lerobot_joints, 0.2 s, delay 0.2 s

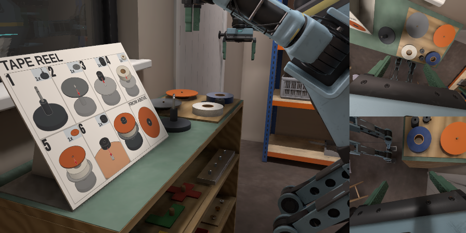R joints 123 74 -71 120 117 -95 126, 397 -296 170, -9 34 -94, 97 26 0, 110. L joints 153 23 -89 89 -61 103 -106, 478 85 302, 0 0 -100, 8 -100 0, 87. Torso joints 329. Base. Camera 101 1162 339, 36 -89 -29, -93 -38 1
{"right_j1.pos": 122.9, "right_j2.pos": 73.6, "right_j3.pos": -71.2, "right_j4.pos": 120.1, "right_j5.pos": 117.3, "right_j6.pos": -94.9, "right_j7.pos": 126.3, "right_grip.pos": 100, "left_j1.pos": 153.2, "left_j2.pos": 22.8, "left_j3.pos": -88.7, "left_j4.pos": 88.6, "left_j5.pos": -61.4, "left_j6.pos": 103.3, "left_j7.pos": -106.0, "left_grip.pos": 79, "t1.pos": 329.0, "forward.pos": 0.0, "left.pos": 0.0, "turn_left.pos": 0.0}

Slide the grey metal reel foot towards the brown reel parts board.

{"right_j1.pos": 122.6, "right_j2.pos": 73.6, "right_j3.pos": -71.3, "right_j4.pos": 120.1, "right_j5.pos": 117.1, "right_j6.pos": -94.6, "right_j7.pos": 126.2, "right_grip.pos": 100, "left_j1.pos": 149.2, "left_j2.pos": 34.3, "left_j3.pos": -95.4, "left_j4.pos": 101.8, "left_j5.pos": -66.4, "left_j6.pos": 95.3, "left_j7.pos": -91.2, "left_grip.pos": 42, "t1.pos": 330.9, "forward.pos": 0.0, "left.pos": 0.2, "turn_left.pos": 0.0}
